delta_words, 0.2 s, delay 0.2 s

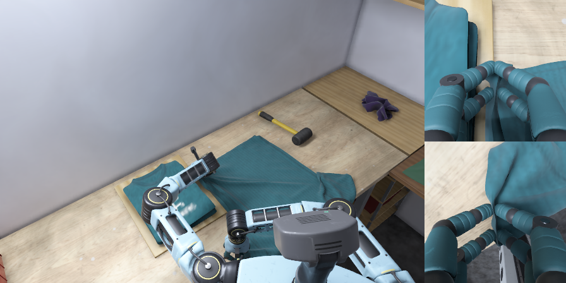R 36 1120 536, 0 100 0, 100 0 -4, 0, tips 18 -9 129, 19 7 129, -19 8 129, -19 -6 129. L -124 1105 936, -30 79 54, 85 -4 53, 0, tips 19 4 131, 19 -5 132, -19 -8 130, -19 10 130. Base. Camera 2049, -3 71 71, 100 5 0

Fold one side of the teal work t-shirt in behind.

R right 0t500518490i500472482m500470480r500528481 L right 0t500475484i500536473m500532478r500468478 B497503500
